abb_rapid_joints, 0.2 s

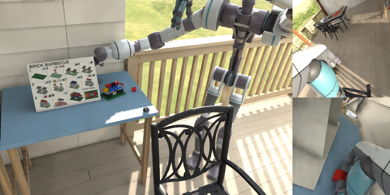R joints 10 51 18 60 42 -44 9, 508 -926 789, 4 -4 -100, 76 -65 5, 13, tips 24 33 133, 26 80 135, 9 54 89. L joints 126 15 -82 87 -102 94 -109, 683 -128 1478, 0 0 -100, -100 0 0, 119, tips 21 14 152, 30 -130 154, 6 -130 154. Torso joints 553. Base. Camera 1707 310 1803, -72 -41 -56, -53 84 7
T_ROB_R: MoveAbsJ [10.3,51.5,17.7,60.0,42.2,-44.1,9.4], vmax, fine, tool0;
T_ROB_R: g_MoveTo 13.1;
T_ROB_R: Set_thumb [24.5,33.1,133.0];
T_ROB_R: Set_index [26.1,79.7,134.6];
T_ROB_R: Set_middle [8.5,53.6,88.8];
T_ROB_L: MoveAbsJ [125.7,14.8,-81.7,87.0,-101.7,94.4,-109.0], vmax, fine, tool0;
T_ROB_L: g_MoveTo 119.0;
T_ROB_L: Set_thumb [21.4,13.5,151.9];
T_ROB_L: Set_index [29.9,-129.6,153.6];
T_ROB_L: Set_middle [5.8,-130.1,154.5];
Set_torso [552.9];
Set_base [0.0,0.0,0.0];

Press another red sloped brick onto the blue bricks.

T_ROB_R: MoveAbsJ [10.3,51.6,17.7,60.2,42.3,-44.3,9.5], vmax, fine, tool0;
T_ROB_R: g_MoveTo 0.0;
T_ROB_R: Set_thumb [25.5,46.9,128.0];
T_ROB_R: Set_index [29.1,64.6,129.5];
T_ROB_R: Set_middle [8.5,53.6,84.8];
Set_base [-0.1,0.1,0.0];
